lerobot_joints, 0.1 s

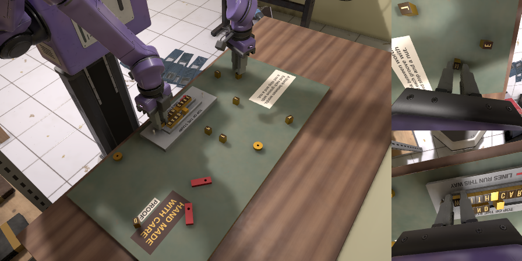R joints 142 -3 30 122 -27 -33 65, 376 -77 49, 0 0 -100, -3 100 0, 18. L joints 145 24 9 121 -37 -39 118, 427 257 55, 0 0 -100, -95 30 0, 19. Torso joints 713. Camera 871 -423 687, -46 46 -76, 76 64 -8
{"right_j1.pos": 142.4, "right_j2.pos": -2.6, "right_j3.pos": 29.8, "right_j4.pos": 121.9, "right_j5.pos": -27.5, "right_j6.pos": -32.6, "right_j7.pos": 64.7, "right_grip.pos": 19, "left_j1.pos": 144.6, "left_j2.pos": 23.5, "left_j3.pos": 8.9, "left_j4.pos": 120.6, "left_j5.pos": -37.1, "left_j6.pos": -39.4, "left_j7.pos": 117.9, "left_grip.pos": 20, "t1.pos": 713.0}

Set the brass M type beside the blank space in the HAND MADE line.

{"right_j1.pos": 143.3, "right_j2.pos": -1.8, "right_j3.pos": 30.1, "right_j4.pos": 122.2, "right_j5.pos": -27.0, "right_j6.pos": -33.6, "right_j7.pos": 64.6, "right_grip.pos": 30, "left_j1.pos": 144.6, "left_j2.pos": 23.5, "left_j3.pos": 8.9, "left_j4.pos": 120.6, "left_j5.pos": -37.1, "left_j6.pos": -39.4, "left_j7.pos": 117.9, "left_grip.pos": 20, "t1.pos": 713.0}
